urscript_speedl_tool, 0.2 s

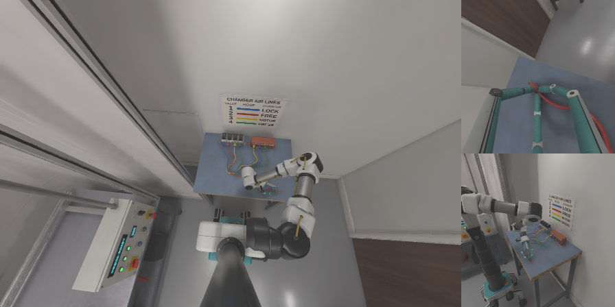R 314 1136 263, 71 67 -20, -64 74 18, 9, tips 0 -14 200, 8 3 201, -9 3 201. Base. Camera 1151, 0 89 45, 100 0 0

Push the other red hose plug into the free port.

speedl(in_tool([0.000, 0.000, 0.000, 0.00, 0.00, 0.00]), a=5)
rq_move(255)
set_thumb([0.000, 0.000, 0.000])
set_index([-0.001, 0.015, -0.016])
set_middle([0.017, 0.010, -0.015])
set_base([0.000, 0.000, 0.00])
